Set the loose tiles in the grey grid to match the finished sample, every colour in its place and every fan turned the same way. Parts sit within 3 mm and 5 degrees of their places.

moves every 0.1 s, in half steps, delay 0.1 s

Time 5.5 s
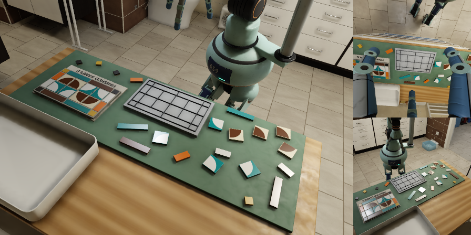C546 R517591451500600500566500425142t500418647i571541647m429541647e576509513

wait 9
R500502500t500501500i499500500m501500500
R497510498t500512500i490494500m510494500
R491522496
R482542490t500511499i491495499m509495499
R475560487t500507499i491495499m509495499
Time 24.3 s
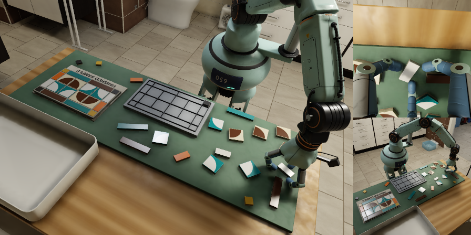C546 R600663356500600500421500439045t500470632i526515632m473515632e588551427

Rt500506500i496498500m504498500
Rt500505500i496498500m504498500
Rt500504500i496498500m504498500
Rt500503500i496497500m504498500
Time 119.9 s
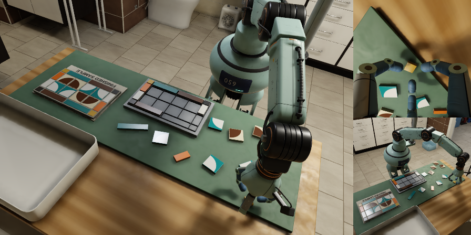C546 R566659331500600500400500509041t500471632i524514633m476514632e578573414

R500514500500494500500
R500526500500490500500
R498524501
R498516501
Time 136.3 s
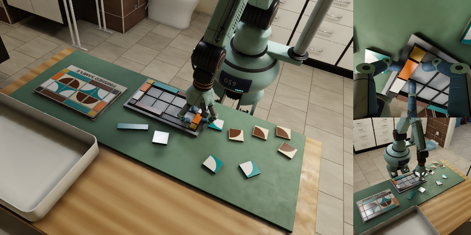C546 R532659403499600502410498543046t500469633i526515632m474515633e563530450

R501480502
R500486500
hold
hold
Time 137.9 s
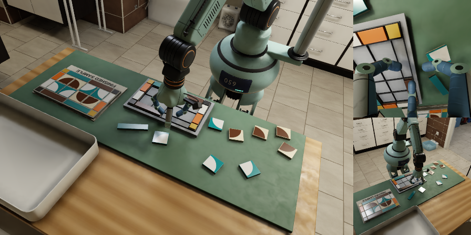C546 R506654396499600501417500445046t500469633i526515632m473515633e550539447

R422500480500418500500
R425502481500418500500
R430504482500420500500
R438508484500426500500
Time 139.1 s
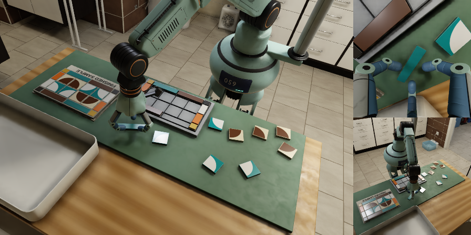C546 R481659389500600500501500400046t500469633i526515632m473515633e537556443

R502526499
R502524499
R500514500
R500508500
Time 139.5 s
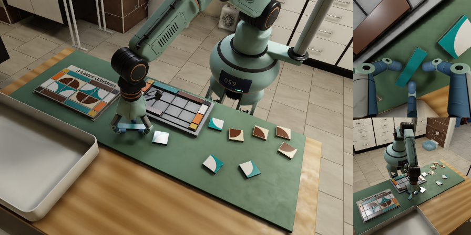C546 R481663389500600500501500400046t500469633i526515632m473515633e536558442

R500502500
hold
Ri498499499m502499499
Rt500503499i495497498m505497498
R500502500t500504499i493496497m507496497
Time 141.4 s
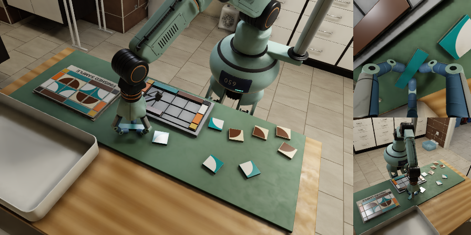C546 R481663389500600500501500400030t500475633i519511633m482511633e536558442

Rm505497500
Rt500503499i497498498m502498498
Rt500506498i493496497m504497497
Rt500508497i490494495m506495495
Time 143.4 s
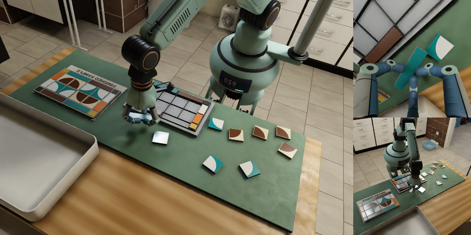C546 R493653392502600502484502401020t500476632i511510630m490510631e545544446

R592498523506532494500
R580500519506530494500
R558510514505524497500
R536518508503514498500
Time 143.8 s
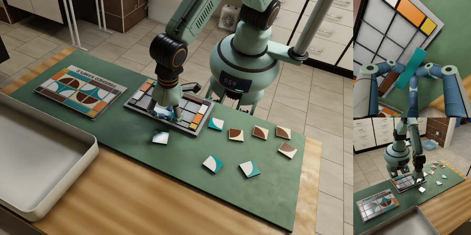C546 R512653397506600505462506408020t500476632i511510630m490510631e553537447

R515512505501506497500
R503504501
hold
hold
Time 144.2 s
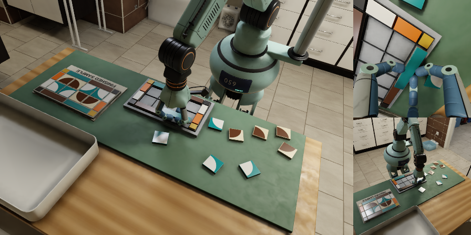C546 R515655398507600505458507410020t500476632i511510630m490510631e553537447

R503508501496500500500
R506516501492500503500
R504514502492500503500
R500510500
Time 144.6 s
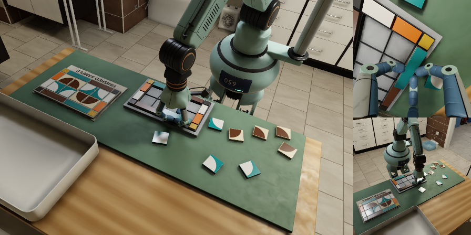C546 R516657398506600501458504409020t500476632i511510630m490510631e553537448

Ri498495498m503493496
R494502499
R494500499
R494500499498500501500
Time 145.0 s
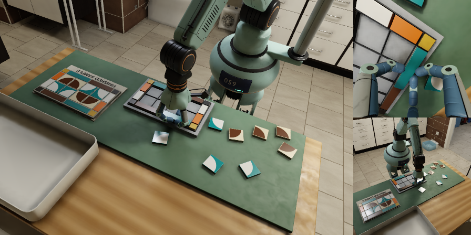C546 R515658397506600500458503409020t500476632i511510630m490510631e553537447

R498502501491500508500
R502504503483500515500
R504500502487500513500
hold
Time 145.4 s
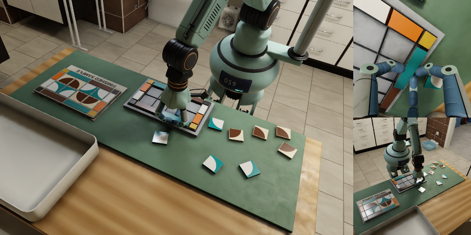C546 R514659397500600494458494410020t500476632i511510630m490510631e554535449

R499500498
hold
Rt500506498i499496499m503495497
Rt500502499i500499499m501498499
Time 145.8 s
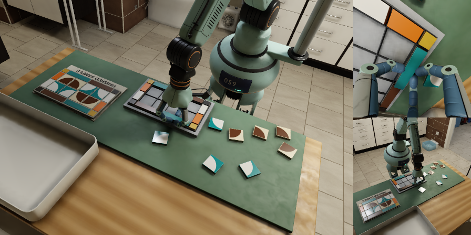C546 R515658397498600492458491410020t500476632i511510630m490510631e555534450

Rt500499500i501501500m499500500
Rt500497500i503502500m497501500
Rt500495500i505503500m495502500
Rt500489502i513506501m484507500
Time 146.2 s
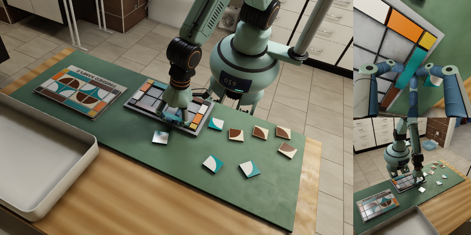C546 R515658397498600492458491410022t500474632i512511630m489511632e555534450

Rt500489503i512504502m485506501
Rt500491503m489503501
Rt500493503i505501501
hold
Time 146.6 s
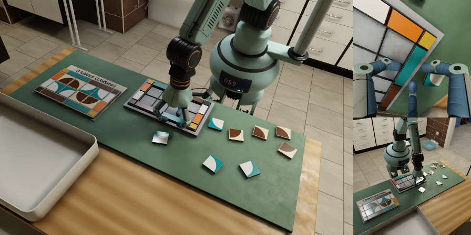C546 R515658397498600492458492410046t500466633i524515632m474516632e555534450

Rt500496502
R501502502t500497502
R501496502
R500470500t500498502
R500446500t500500501
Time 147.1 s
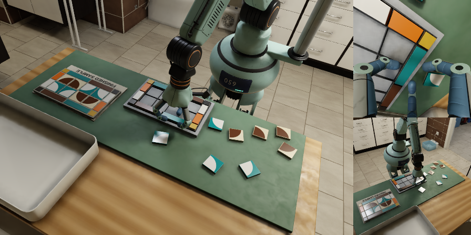C546 R515658397498600492458492410050t500463635i526516632m473515632e555533450

R500460500t500506498
R500486500t500507497
hold
hold
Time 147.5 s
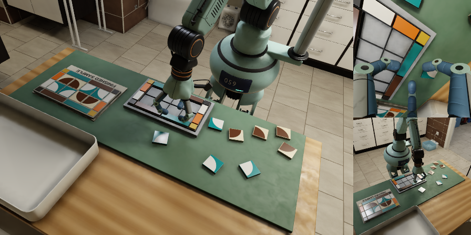C546 R515650397498600492458491410046t500468633i526516632m473515632e558530453

Rt500499501i502501502m498501502
Rt500488510i511506510m489506510
Rt500469515i527515515m473516515
Rt500458512i536521512m464521512
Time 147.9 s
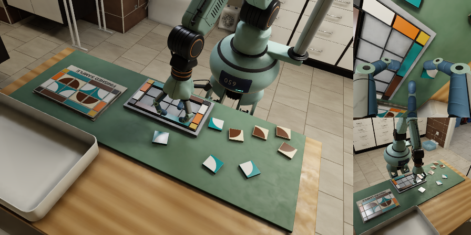C546 R515650397498600492458491410060t500462639i532519639m467519639e558530453

Rt500462504i533519505m468519505
Ri521512499m480512499
hold
hold
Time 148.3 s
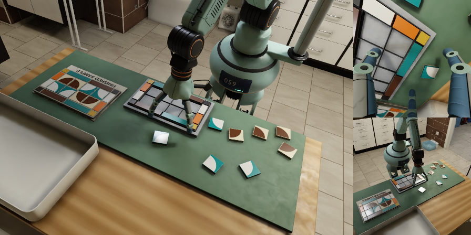C546 R515650397498600492458491410142t500419647i570541647m430541647e558530453

hold
R508494497500502500500t500512500i490494500m510494500
R520490495t500513500
R541494491500504500500i490494500m509494500
R560498486502506499500t500507499i491495499m509495499
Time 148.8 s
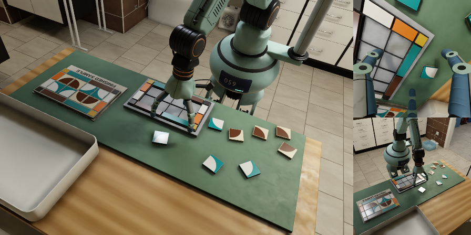C546 R518649397498600492457491410125t500430647i561536647m439536647e560529454

R576500481502506499500t500505500i491494500m509494500
R581500478502506499500t500505500i490494500m510494500
R583502479503506498500t500506500i490494500m510494500
R585504478503506498500t500507500i490494500m510494500
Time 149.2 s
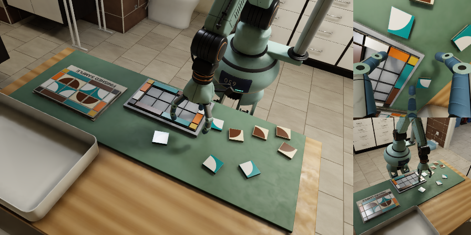C546 R534649393497600493453493412105t500436647i551529647m449529647e567527452

R585506478502506499500t500508500i490494500m510494500
R583508479501506497500t500508500i490494500m510494500
R584506481501506497500t500508500i496498500m504498500
R583502479502506499500t500509500i496498500m504498500
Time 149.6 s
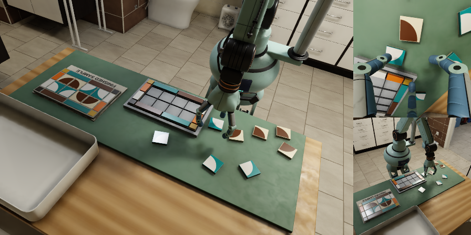C546 R553650388498600495448495415080t500446647i539522647m461522647e574526450

R583500479502506499500t500508500
R583502479502506496500t500501500i497498500m503498500
R583502479502506496500t500504499i492495498m508495498
R583500479502506499500t500501500i498499500m502499500
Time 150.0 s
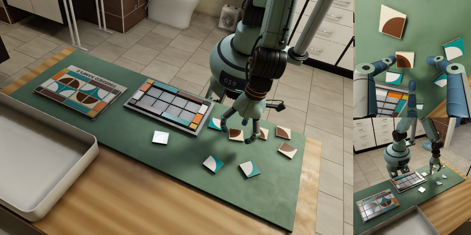C546 R569650384498600496445496417072t500453647i537521647m463521647e579527448

R586500479502506499500t500507499i494497499m506497499
R585500478501508497500t500503500i504502501m496502501
R582502480502508496500
R583502479503506498500
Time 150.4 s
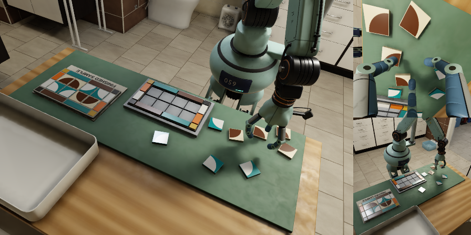C546 R590650379499600498440498420063t500458646i533519646m467519646e588529444

R576504481502504499500
R565506483501506497500
R546516488
R528524492
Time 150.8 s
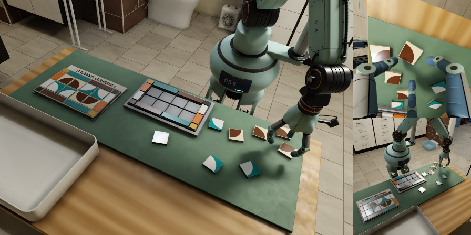C546 R604651376500600500437500422068t500458646i536521647m464521647e593531441

R512518497500502500500
hold
hold
hold
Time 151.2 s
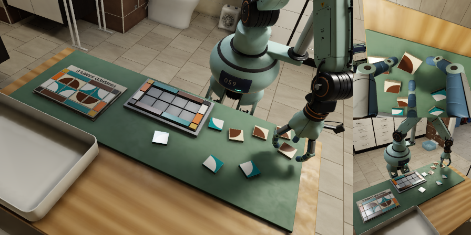C546 R608655375500600500436500424068t500458646i536521647m464521647e595533438

R497512499t500505500i495498500m505498500
R494522499500498500500
R494518499i495498500m505498500
Rt500504500i495497500m505497500
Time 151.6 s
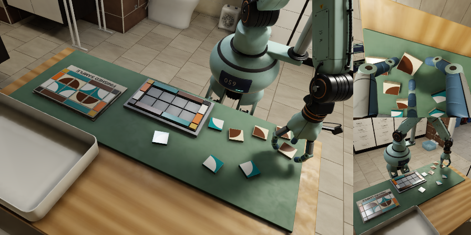C546 R607657375500600500436500423062t500461646i534520647m466520647e595534437

Rt500504500i495497500m505497500
Rt500504500i495497500m505497500
Rt500505500i495497500m505497500
Ri495497500m505497500
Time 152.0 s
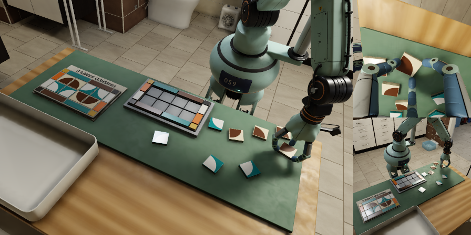C546 R607658375500600500436500423050t500465646i528516647m472516647e595535437

Rt500505500i495497500m505497500
Rt500505500i495497499m505497499
Rt500499500i495497499m502499499
Rt500504499i493496498m507496498
Rt500509497i488493495m512493495
Rt500513495i483490492m518490492
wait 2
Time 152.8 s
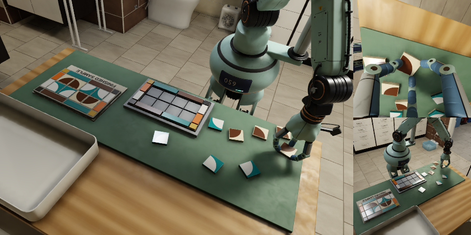C546 R607657374500600500436500423044t500469647i525514647m475514647e595535437

R501500502
R501496502t500513496
R500492500
R500488500
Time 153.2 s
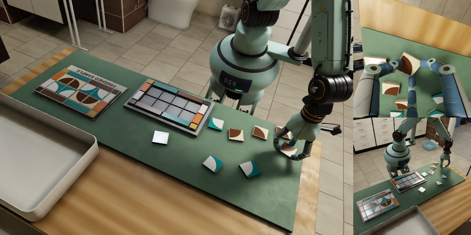C546 R607657375500600500436500423044t500468646i525514647m475514647e595534437

R500486500
R500484500
R500480500
R498478501500502500500
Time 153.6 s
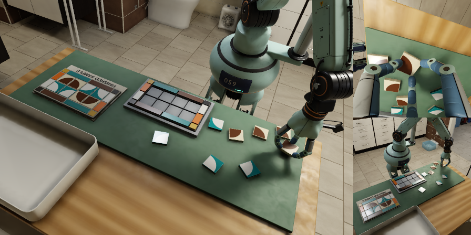C546 R607653375500600500436500423044t500468647i525514647m475514647e595533439

R487470506500506500500
R470466512500514500500
R441474522500526500500
R415492534499538503500
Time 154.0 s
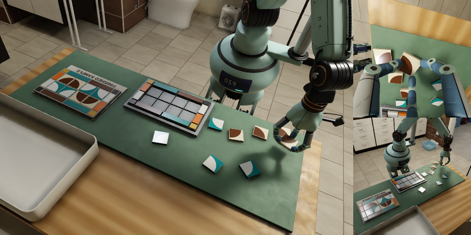C546 R600647377500600500428500431044t500468647i525514647m475514647e591528444

R394500542499544503500
R381500548499544503500
R378500550498546504500
R380500549498546504500
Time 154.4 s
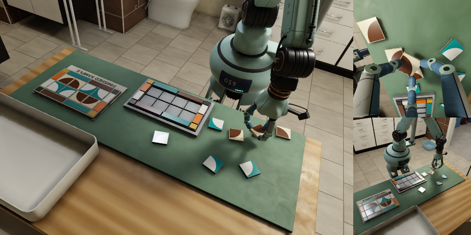C546 R578647386498600499411498454043t500468647i525514647m475514647e584525449

R380498549498546504500
R378500550498546504500
R377500548498546504500
R379500547498544504500
